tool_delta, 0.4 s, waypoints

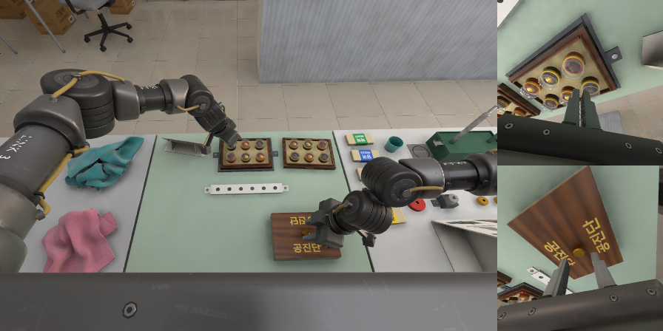R 170 638 184, -33 94 9, -26 0 -97, 37. L -60 654 506, 24 94 25, -73 1 68, 5. Base. Head 0 58. Camera 721, 0 85 53, 100 0 0

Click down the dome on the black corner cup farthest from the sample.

R501500500500500500500 L490517521500500500503 B500500500
